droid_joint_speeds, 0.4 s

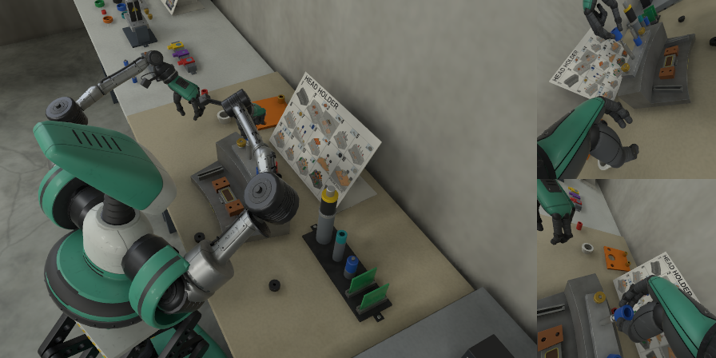R joints 142 18 -107 87 100 -60 45, 577 59 251, 1 1 -100, 90 43 1, 18, tips 14 31 124, 24 62 125, 6 66 125, -10 43 56, -22 42 51. L joints 114 68 -85 80 120 -80 -52, 567 337 173, 0 0 -100, -41 91 0, 36, tips 15 -21 124, 24 -72 125, 6 -72 125, -10 -41 65, -22 -40 59. Torso joints 143. Base. Camera -130 -701 1168, 49 46 -74, 68 -73 -1

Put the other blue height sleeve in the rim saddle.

[0.02, 0.00, -0.09, 0.06, -0.01, 0.09, 0.05, 0.97, 0.000, 0.000, 0.000, 0.000, 0.000, 0.000, 0.000, 0.000, 0.000, 0.000, 0.000, 0.000, 0.000, 0.000, 0.000, 0.01, 0.00, 0.01, 0.01, 0.00, -0.01, 0.01, 0.62, 0.000, 0.000, 0.000, 0.000, 0.000, 0.000, 0.000, 0.000, 0.000, 0.000, 0.000, 0.000, 0.000, 0.000, 0.000, -0.003, 0.000, 0.000, 0.000]
